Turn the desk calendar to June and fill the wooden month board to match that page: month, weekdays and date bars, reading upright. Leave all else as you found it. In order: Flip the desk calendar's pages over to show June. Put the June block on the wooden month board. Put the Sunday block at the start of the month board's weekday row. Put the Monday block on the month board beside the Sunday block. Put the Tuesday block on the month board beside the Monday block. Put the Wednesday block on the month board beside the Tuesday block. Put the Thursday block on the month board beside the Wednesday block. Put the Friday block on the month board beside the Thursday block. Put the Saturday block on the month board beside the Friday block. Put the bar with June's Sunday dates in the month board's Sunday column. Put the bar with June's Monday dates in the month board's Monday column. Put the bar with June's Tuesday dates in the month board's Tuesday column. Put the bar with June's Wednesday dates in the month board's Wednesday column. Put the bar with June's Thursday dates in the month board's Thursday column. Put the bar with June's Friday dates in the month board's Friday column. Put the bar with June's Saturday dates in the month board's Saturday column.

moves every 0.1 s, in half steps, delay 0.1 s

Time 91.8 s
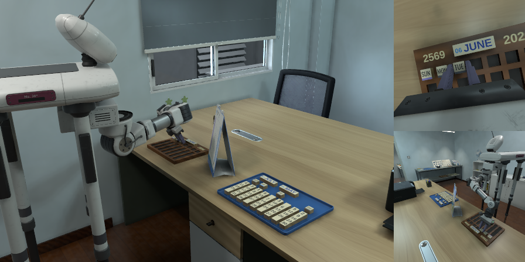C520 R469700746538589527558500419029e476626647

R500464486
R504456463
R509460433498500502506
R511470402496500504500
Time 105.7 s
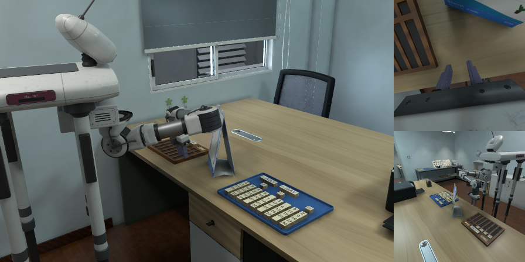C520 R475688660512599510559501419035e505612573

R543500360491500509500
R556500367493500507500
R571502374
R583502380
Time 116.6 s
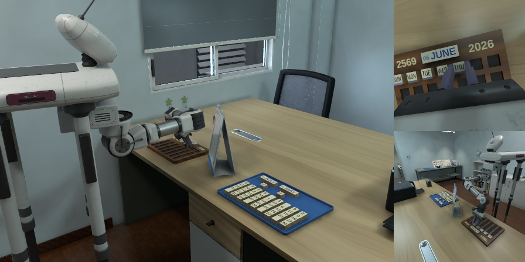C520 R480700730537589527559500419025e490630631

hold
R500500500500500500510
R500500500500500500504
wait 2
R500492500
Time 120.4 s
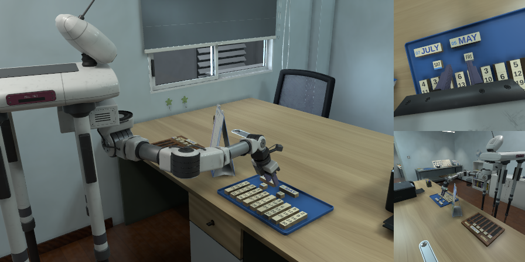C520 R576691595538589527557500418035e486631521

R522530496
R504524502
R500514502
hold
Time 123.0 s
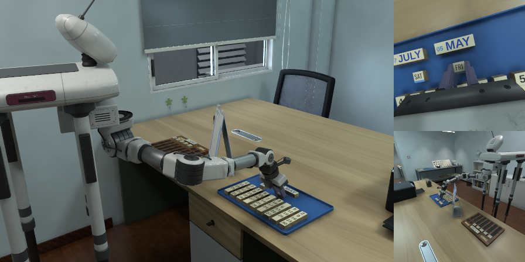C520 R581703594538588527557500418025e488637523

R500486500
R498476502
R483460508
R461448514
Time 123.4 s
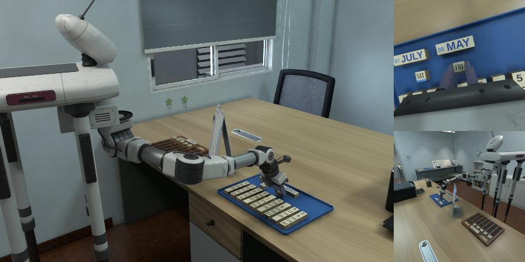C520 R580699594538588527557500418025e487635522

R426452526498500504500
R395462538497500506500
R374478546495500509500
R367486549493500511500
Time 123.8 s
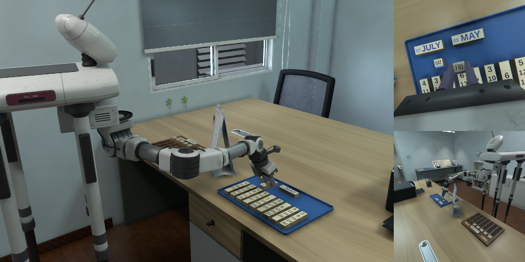C520 R564690600537590525556500417025e482626517

R365492551493498511500
R365494555493498511500
R368498559493500513500
R368500565493500513500
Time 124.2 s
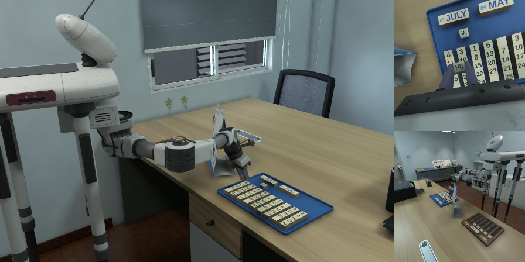C520 R536688610531593521557500418025e481620516

R373500572495498511500
R378500580495498509500
R385500591
R392500600496500504500
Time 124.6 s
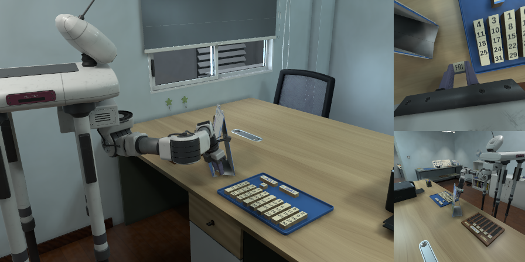C520 R510688624525595517557500418025e490617527

R403500609
R414500616
R431500624502498500500
R444500633504498498500
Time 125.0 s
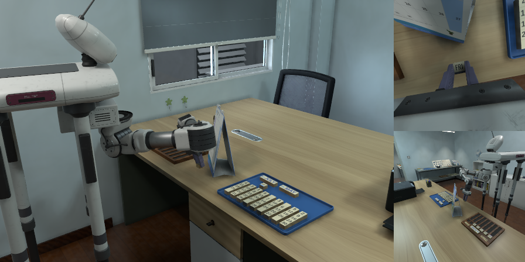C520 R491688646524596516557499418025e503616554

R459502639506500495500
R473502642507500491500
R488500644509498489500
R498500645509498489500
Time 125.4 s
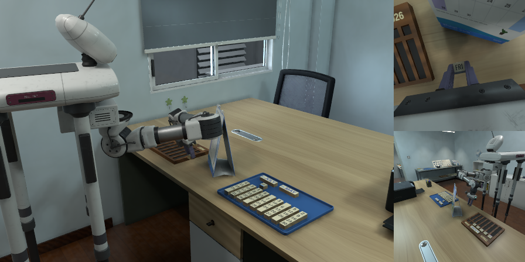C520 R483688674528594519558499418025e506618586

R508500644509498489500
R513498641509498489500
R517498633509498489500
R517498619509500491500
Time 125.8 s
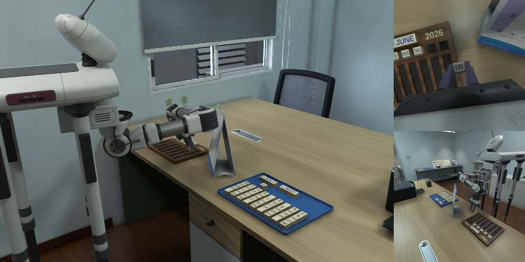C520 R484688703534591524559500419025e501620610

R515504597505500493500
R512512573504500496500
R509522541
R508526515
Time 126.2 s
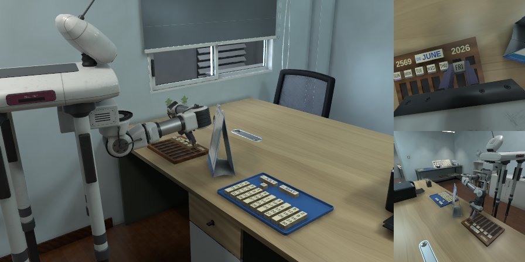C520 R485690721537589526558500419025e495624623

R506522501
R502514498
R502508498
R502506500
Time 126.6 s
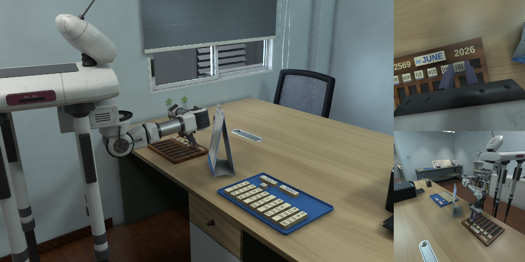C520 R486694722538589527558500419025e496626623

R502504500
R500504500
hold
R500502500
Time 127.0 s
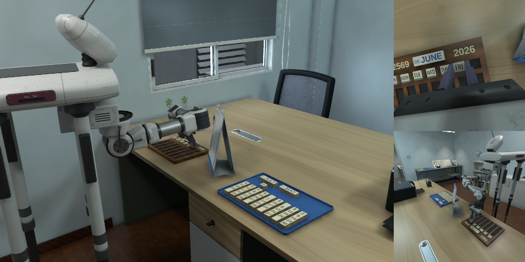C520 R486695722538589527558500419025e496626623

hold
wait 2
R500508500
R500516500
R500518500
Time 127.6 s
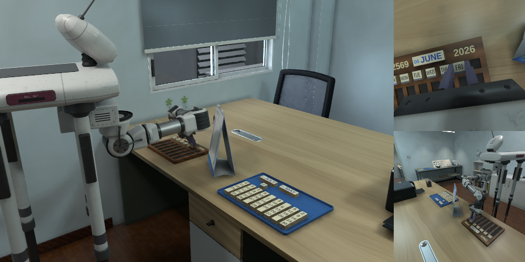C520 R486696722538589527558500419025e496627623

R500514500
R500512500
R500512500
R500510500
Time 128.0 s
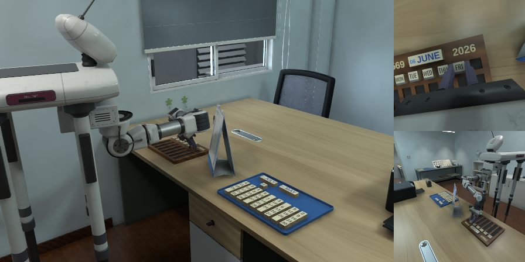C520 R486699722538589527558500419025e496628623

R500508500
hold
hold
hold
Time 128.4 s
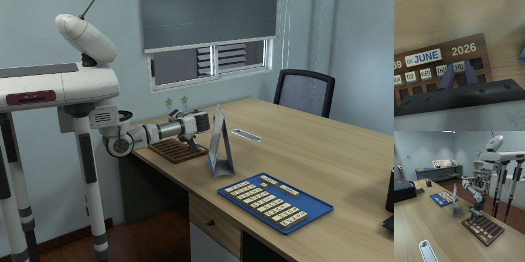C520 R486700722538589527558500419025e495629623

R500500500500500500510
R500500500500500500504
hold
hold
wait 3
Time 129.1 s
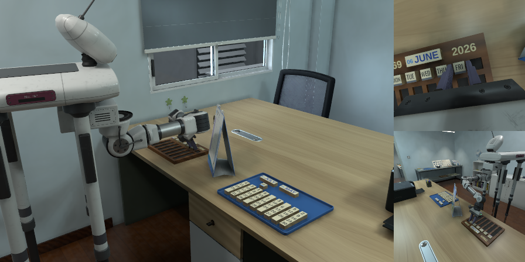C520 R486700722538589527558500419029e495629623

hold
R500492500
R500478500
R499462490
R495454468
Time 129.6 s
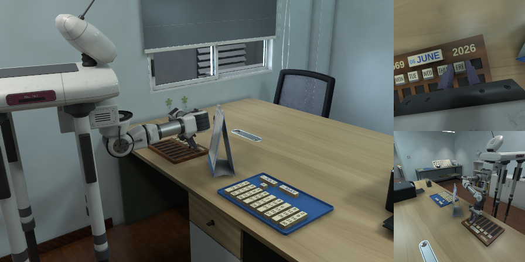C520 R486696722538589527558500419029e496627622

R493458436498500502506
R490468405497500506500
R487480379493500509500
R485490365491502511500
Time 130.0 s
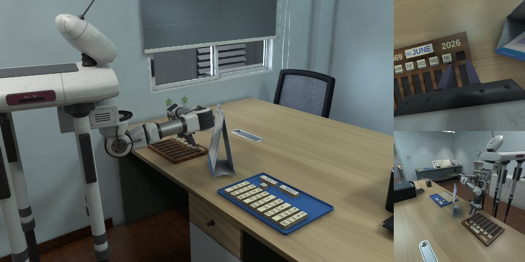C520 R484689704535590525559500419035e502621608

R489494360491502511500
R495498358491502511500
R500498357491500511500
R509500358491500511500
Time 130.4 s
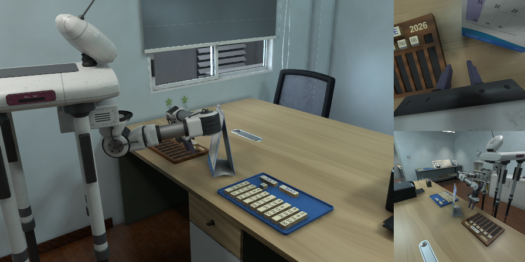C520 R483688675528594520558500418035e506619583

R521500361493500509500
R533500364495502509500
R548500368
R563502374496500504500
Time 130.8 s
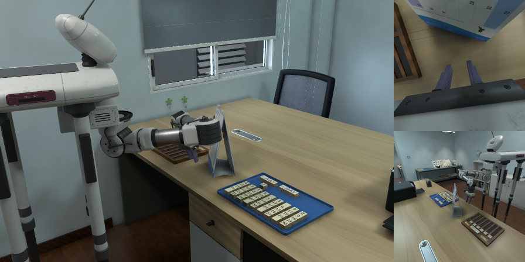C520 R490688648524596517557501418035e502617552

R578502383498500500500
R591502393
R602502406502502496500
R616502421503500494500
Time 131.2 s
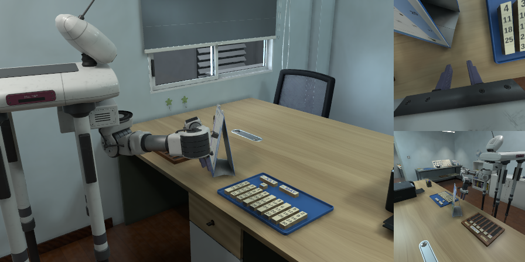C520 R508688627524595517557500418035e490618527

R626500438505500489500
R632500453507502489500
R635502467509502487500
R638504477509502487500
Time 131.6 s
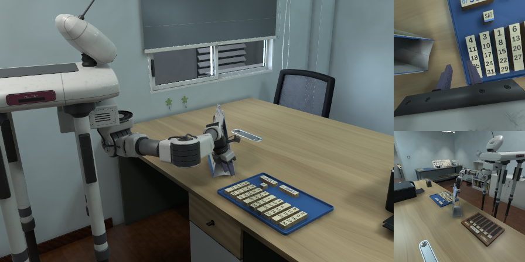C520 R535688617531593522557501418035e485622520

R633504483509500487500
R621506489507500487500
R600514493505500491500
R576524496
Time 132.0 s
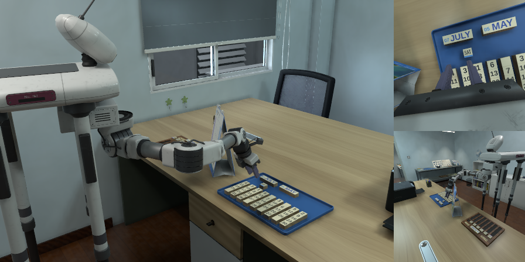C520 R559690614537589526557501418035e488627523

R548530499502500496500
R522532502
R504524504
R500514502500502500500
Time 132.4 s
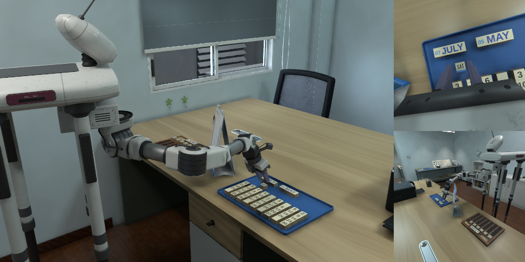C520 R566696614538588527557500418035e490631526

hold
hold
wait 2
R500510500
R500520498500502500500
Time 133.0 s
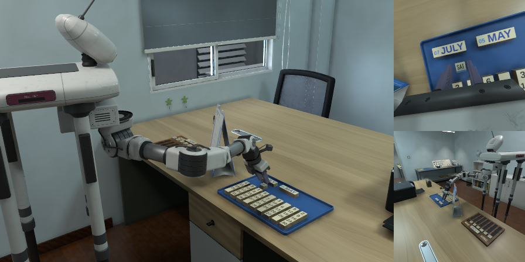C520 R566697614539588527556500417035e490632526

R500526498
R500520500
R500516502
R500512500
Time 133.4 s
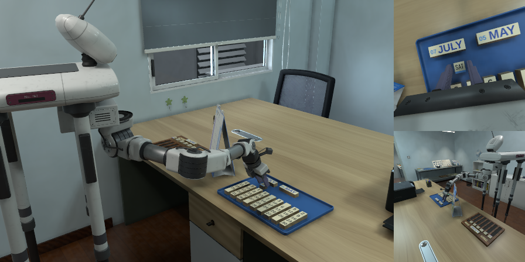C520 R566701614539588526556500417035e491634526

R500508500
R500504500
R500502500
R500502500500500500483
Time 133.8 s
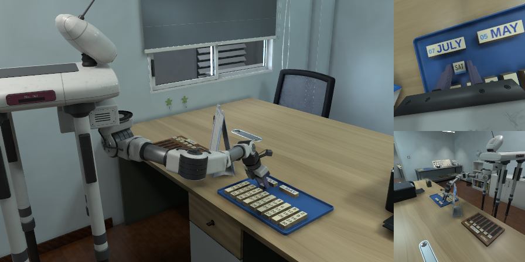C520 R566703614539588526556500417035e491635527

hold
hold
hold
hold
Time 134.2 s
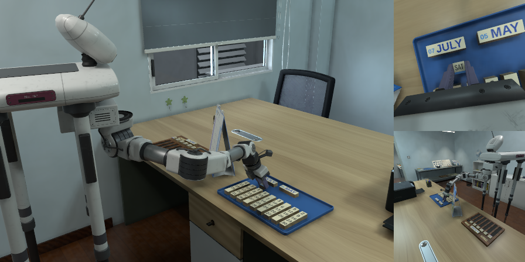C520 R566703614539588526556500417025e491635527

hold
R500496500
R500494500500500500504
R500486500
R498476500
R484458502
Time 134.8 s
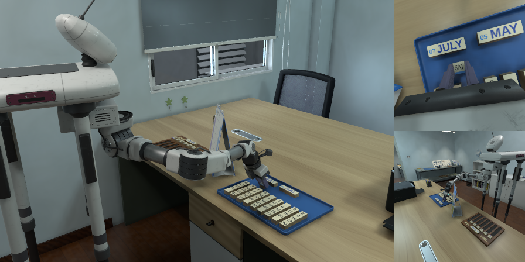C520 R566701614539588526556500417025e490633526

R460446504498500502500
R422448506496500504500
R390462510495498509500
R367478515493498511500
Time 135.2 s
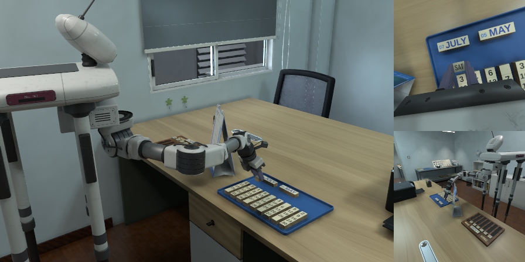C520 R555691615537589525556500417025e487626522

R357486520492498515500
R354494528492500515500
R357498538492500515500
R365500555491498513500
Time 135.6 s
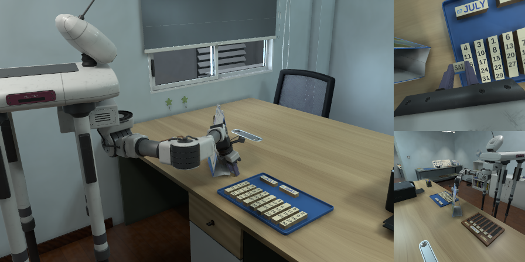C520 R526688619530593520556500417025e485620521

R373498570493498511500
R383500587
R394500600498500504500
R410502614
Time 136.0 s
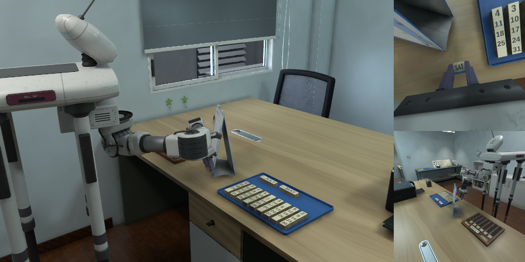C520 R501688633524596516557500418025e496618537

R427500627500498500500
R446500635504498498500
R463500641505498493500
R481502643507500491500
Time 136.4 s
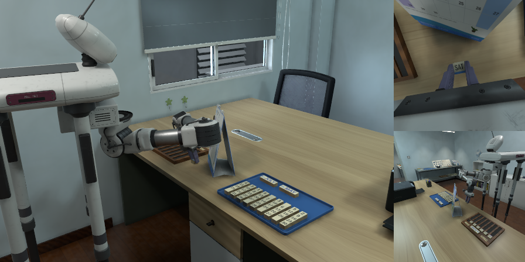C520 R487688658525595517557500418025e506618569

R496502645509500489500
R514500645511498487500
R524498642511498487500
R529498634511498489500
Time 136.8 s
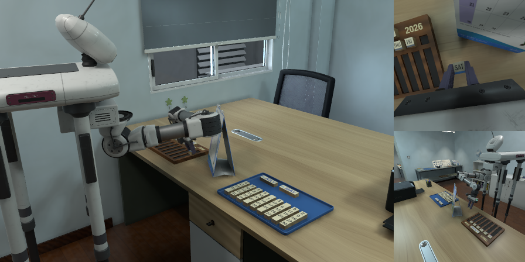C520 R486689688532592522558499418025e505620596

R529498620509498489500
R527504596
R522512572504500496500
R515522541
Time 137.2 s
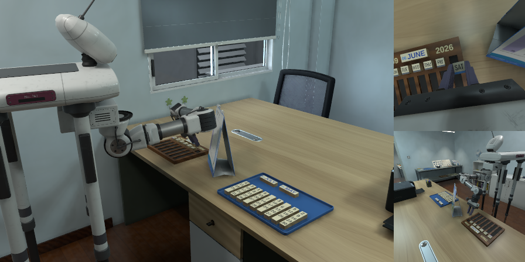C520 R490689710537589526558500419025e500623612

R510526515
R504522502
R504514500
R502508500
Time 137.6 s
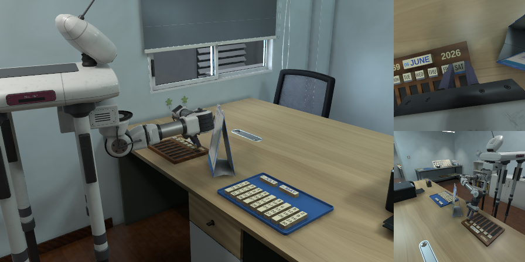C520 R492694714537589527558500419025e500626614

hold
R500504500
R500504500
hold
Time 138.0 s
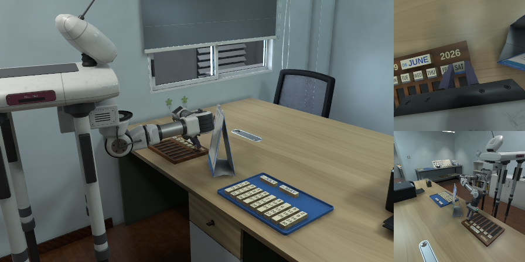C520 R492695714537589527558500419025e500626614

hold
hold
R500502500
hold
hold
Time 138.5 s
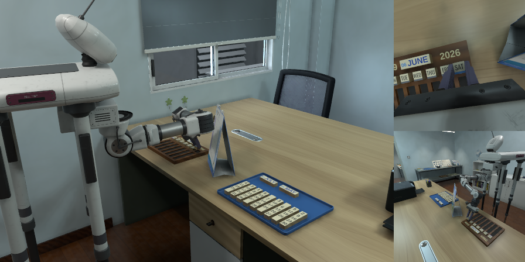C520 R492695714537589527558500419025e500626614

hold
R500508500
R500516500
R500518500
R500514500
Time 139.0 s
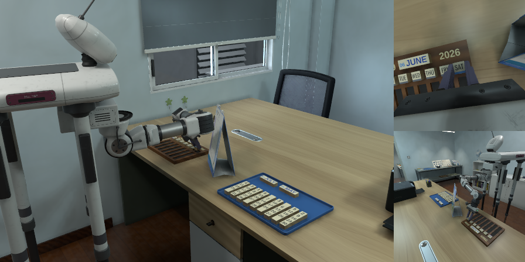C520 R492697714537589527558500419025e500628614

R500512498
R500512498
R500510500
R500508500500498500500
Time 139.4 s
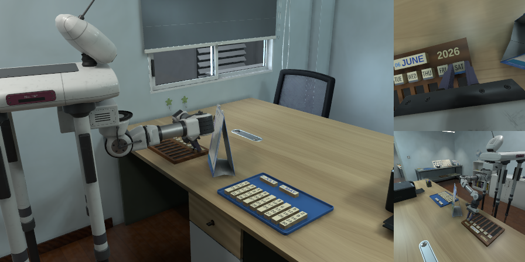C520 R492700714537589527558500419025e500629615

R500504500
hold
hold
hold
R500502500500500500510
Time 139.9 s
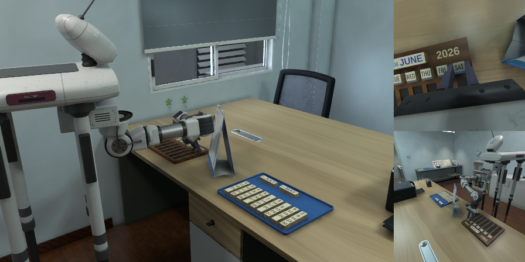C520 R492700714537589527559500419025e500629614

R500502500500500500504
hold
hold
hold
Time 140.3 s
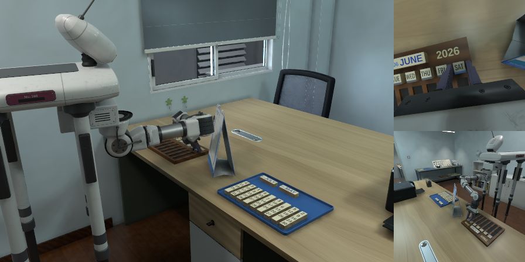C520 R492700714537589527559500419029e500629614

hold
R500498500
R500486500
R500470498
R496456480
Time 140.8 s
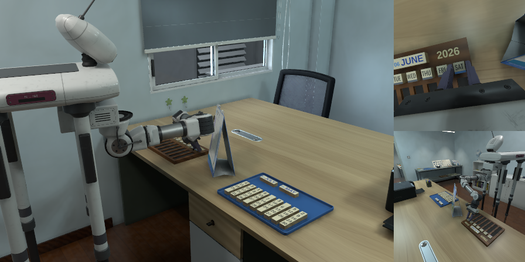C520 R492698714537589527559500419029e500628614

R489452455498500502500e512460460
R481460420496500504500e519460434
R474472390495500509500e522470411
R472486368493500511500
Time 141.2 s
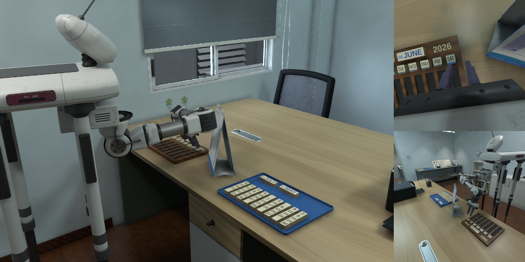C520 R489690699535590526559501419029e504621602

R475492360491500513500
R482498357489500513500
R490498356489500513500
R506500356491500511500
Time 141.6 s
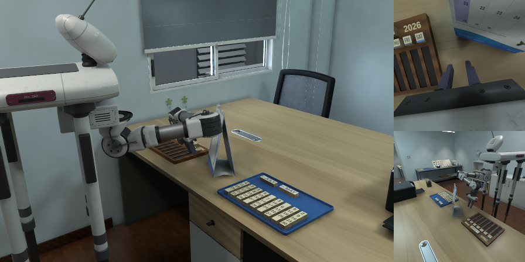C520 R485688670527594521559501419029e506618577

R523500357493500509500
R541500363495500507500
R556500367
R571502374
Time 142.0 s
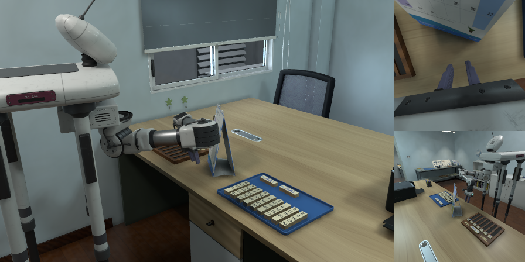C520 R493688643523596518559501419029e499617545

R581502380
R588502388500500498500
R597500395502500496500
R604500398503500492500
